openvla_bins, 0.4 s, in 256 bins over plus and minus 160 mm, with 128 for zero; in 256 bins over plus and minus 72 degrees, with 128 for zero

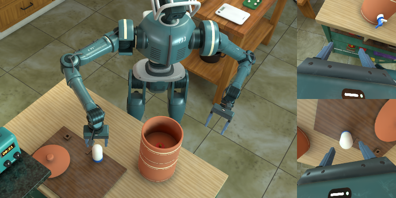R -242 210 1707, -8 65 75, -99 0 -11, 75. L 340 152 1885, -45 89 6, -84 -45 30, 80. Base. Camera 1571, 8 -66 -75

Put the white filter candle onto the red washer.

126 154 158 127 127 128 173 128 128 128 128 128 128 185 128 128 128
